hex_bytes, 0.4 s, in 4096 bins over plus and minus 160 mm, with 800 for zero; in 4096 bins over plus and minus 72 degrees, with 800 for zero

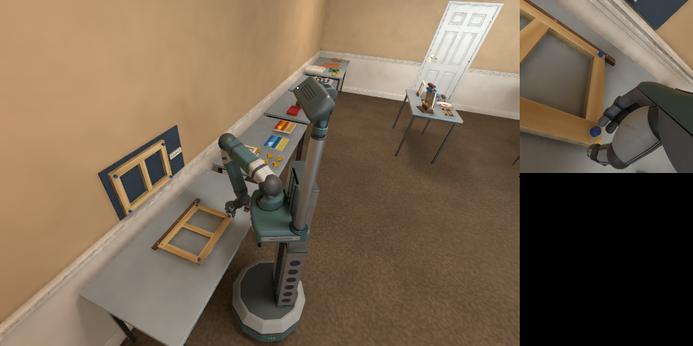R -143 1183 1085, 0 100 0, -70 0 71, 28, tips 15 25 124, 21 68 125, 4 68 125. Base. Camera 1268, 3 61 79, 100 -4 0

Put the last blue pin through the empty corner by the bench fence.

35D9358047FD7FA9B4B5C800800800800800800800800800800800800
